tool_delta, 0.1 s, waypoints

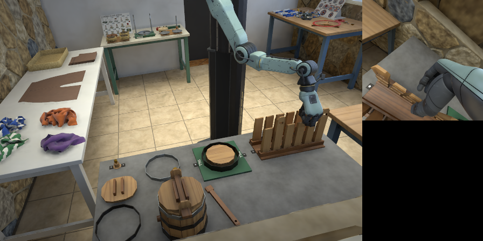R 561 737 1018, -6 96 28, 19 29 -94, 33, tips 19 8 149, 27 58 145, 6 61 134, -13 48 80. Base. Camera 935, -4 56 83, 100 8 0

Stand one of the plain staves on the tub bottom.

R500511528500500500494t500500500i500494496m500492496r500500500 B500500500
